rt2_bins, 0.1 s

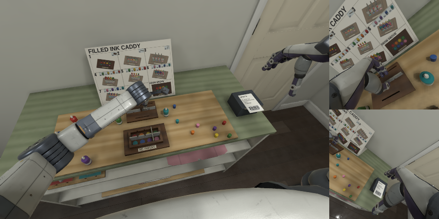R 386 -432 1146, 0 0 -100, 100 0 0, 96, tips 15 -12 123, 21 106 124, 4 106 125, -13 107 122, -28 104 102. L 604 -21 864, 0 0 -100, -100 0 0, 20, tips 15 -29 125, 24 -64 126, 6 -64 125, -10 -40 66, -21 -39 59. Base. Camera 122 -16 1449, 59 -13 -80, -22 -98 0

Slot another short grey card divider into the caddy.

0 128 128 128 128 128 128 0 128 128 128 128 128 128 128 128 128 128 128 128 128 128 128 128 128 126 128 127 129 203 128 128 128 128 128 128 128 128 128 128 128 128 128 128 128 128 128 128
